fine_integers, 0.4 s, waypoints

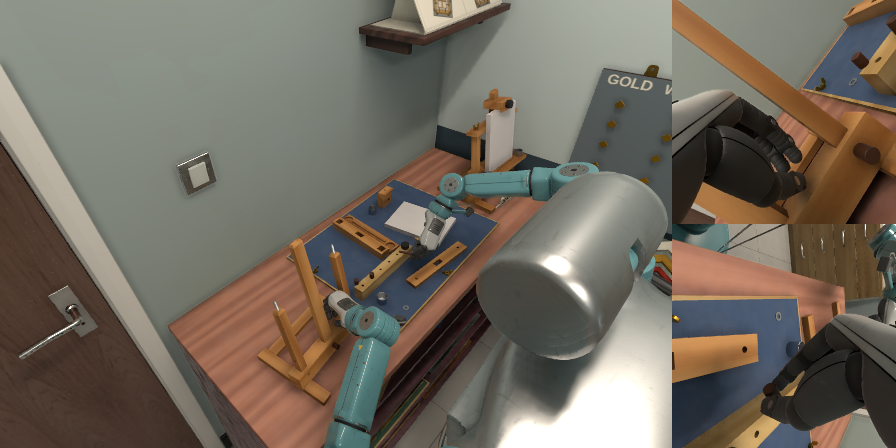R 511 -349 887, 49 12 -86, -44 89 -13, 2, tips 15 35 124, 16 59 126, 7 44 66. L 532 -36 871, 37 4 -93, -91 23 -35, 8, tips 15 -35 124, 23 -58 125, 6 -58 125. Base. Camera 67 376 1696, 56 -53 -64, -72 -69 -6
51052,-34927,88694,-6324,25357,-47,166,1534,3493,12443,1560,5936,12561,654,4381,6621,53156,-3618,87124,-17478,21925,-2896,773,1489,-3547,12408,2339,-5822,12524,643,-5818,12489,0,0,0

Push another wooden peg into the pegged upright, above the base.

51746,-31290,89453,-9029,22793,-1242,0,1597,3958,12329,1674,5466,12425,649,4374,6561,53110,-3540,86673,-17487,21942,-2823,1440,1545,-2880,12598,2340,-5839,12529,642,-5834,12496,-4,0,0
